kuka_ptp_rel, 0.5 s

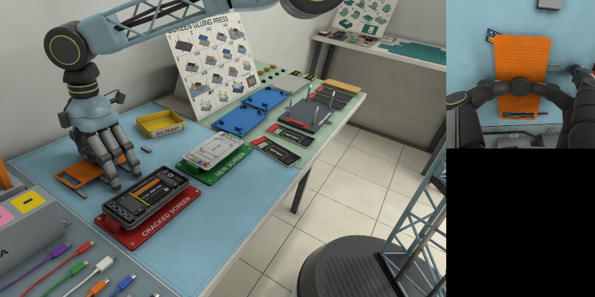R joints 6 104 16 11 -14 69 -145, 951 -59 815, -6 5 -100, -77 63 8, 33, tips 0 -30 157, 30 95 176, 0 26 159, -30 95 176. Torso joints 765. Camera 740 554 1285, -12 -82 -56, -99 7 10

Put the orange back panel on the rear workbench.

PTP_REL {A1 0.23, A2 -0.40, A3 0.96, A4 0.81, A5 -1.10, A6 -0.31, A7 0.25}
GRIP(35.2)
SET_thumb({thumb_x 0.0, thumb_y -7.6, thumb_z 2.2})
SET_middle({middle_x 0.0, middle_y 11.9, middle_z 4.2})
SET_torso({t1 -1.2})
